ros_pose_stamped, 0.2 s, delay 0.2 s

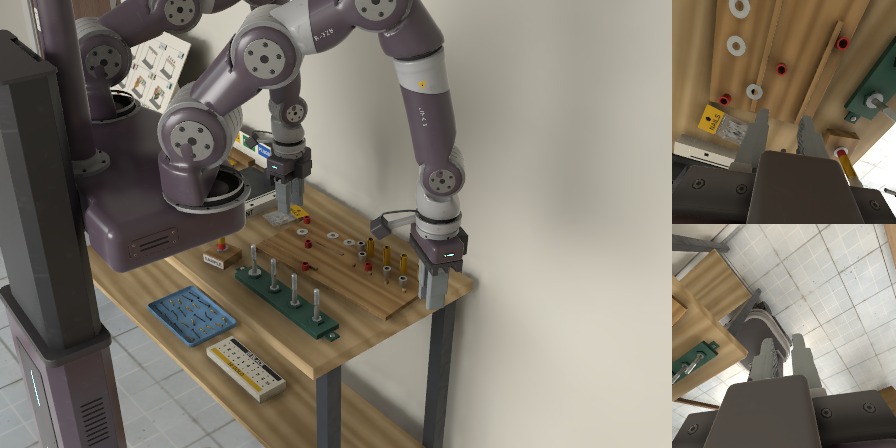R 319 -420 979, 0 1 -100, -34 -94 0, 20. L 419 130 863, 0 0 -100, -95 -30 0, 34. Base. Camera -435 -1180 1749, 51 69 -52, 80 -60 0
right_pose: {position: {x: 0.3194, y: -0.4197, z: 0.9795}, orientation: {x: -0.985, y: 0.173, z: 0.002, w: 0.003}}
right_gripper: {position: 0.0198}
left_pose: {position: {x: 0.4187, y: 0.1296, z: 0.8627}, orientation: {x: 0.808, y: -0.590, z: -0.002, w: 0.001}}
left_gripper: {position: 0.0336}
base: {forward: 0.0000, left: 0.0000, turn_left: 0.000}

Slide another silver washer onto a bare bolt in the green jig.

right_pose: {position: {x: 0.3197, y: -0.4192, z: 0.9795}, orientation: {x: -0.985, y: 0.173, z: 0.002, w: 0.003}}
left_pose: {position: {x: 0.4612, y: 0.1500, z: 0.8029}, orientation: {x: 0.765, y: -0.644, z: -0.001, w: 0.000}}
base: {forward: -0.0002, left: 0.0002, turn_left: 0.000}
